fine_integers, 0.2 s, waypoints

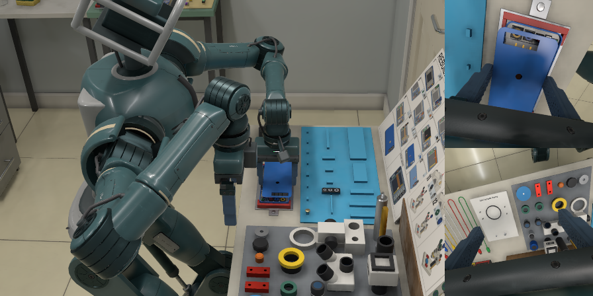R 270 -306 327, 0 0 -100, -1 100 0, 110. L 328 117 40, 0 0 -100, -100 -1 0, 74. Base. Camera 397 -1193 1061, -13 81 -57, 99 11 -6
27021,-30590,32681,139,-31379,-49,11000,32804,11658,3978,-22308,22092,34,7431,0,0,0

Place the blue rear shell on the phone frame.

27042,-30576,32682,1,-31414,5,11000,32228,11036,3689,-22232,22207,22,7176,35,-34,1
